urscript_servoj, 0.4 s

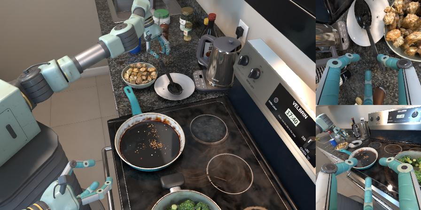R joints 106 40 -100 121 -69 16 -68, 443 61 248, 12 93 -34, 72 -32 -62, 60, tips 0 -38 146, 33 19 147, -33 19 147. L joints 111 59 84 58 -36 -123 -21, 212 807 112, 49 -1 -87, -54 -79 -30, 48, tips 0 32 146, 28 -16 146, -27 -16 146. Torso joints 369. Camera 761 -149 870, -36 59 -72, 86 51 -1
servoj([1.8566, 0.6945, -1.7459, 2.1037, -1.2082, 0.2875, -1.1843]) # right
rq_move(148) # right
set_thumb([0.000, -0.038, 0.146]) # right
set_index([0.033, 0.019, 0.147]) # right
set_middle([-0.033, 0.019, 0.147]) # right
servoj([1.9292, 1.0300, 1.4647, 1.0058, -0.6258, -2.1527, -0.3609]) # left
rq_move(169) # left
set_thumb([0.000, 0.032, 0.146]) # left
set_index([0.028, -0.016, 0.146]) # left
set_middle([-0.027, -0.016, 0.146]) # left
set_torso([0.369])

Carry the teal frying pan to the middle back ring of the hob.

servoj([2.1623, 0.3704, -2.3006, 2.2269, -0.7448, -0.4644, -0.8687]) # right
set_thumb([0.000, -0.037, 0.146]) # right
set_index([0.033, 0.019, 0.146]) # right
set_middle([-0.033, 0.019, 0.146]) # right
servoj([1.9973, 0.7722, 1.5223, 1.4570, -0.6265, -2.1909, -0.2882]) # left
set_thumb([0.000, 0.033, 0.147]) # left
set_index([0.027, -0.016, 0.146]) # left
set_middle([-0.028, -0.016, 0.146]) # left
